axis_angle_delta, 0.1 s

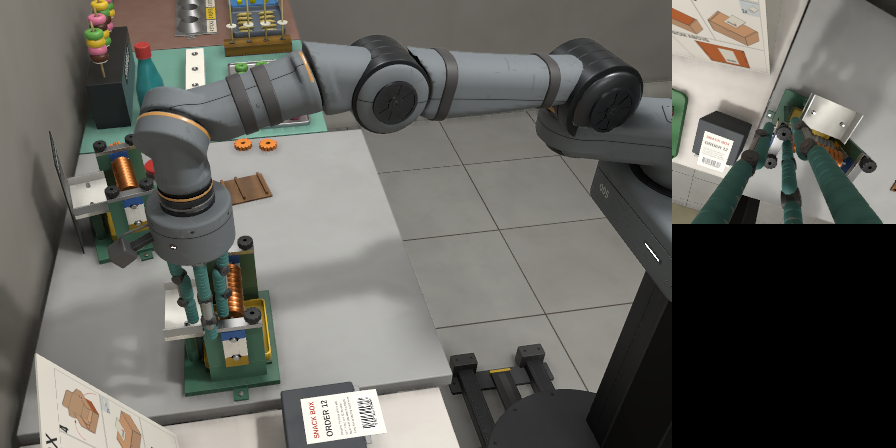R 721 20 143, 0 1 -100, 92 -40 0, 32. Base. Camera 650 662 821, -12 -76 -64, -99 16 0

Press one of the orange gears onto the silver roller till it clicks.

position: 0.0 0.0 0.7; rotation: 0.08 0.39 0.92 0.1
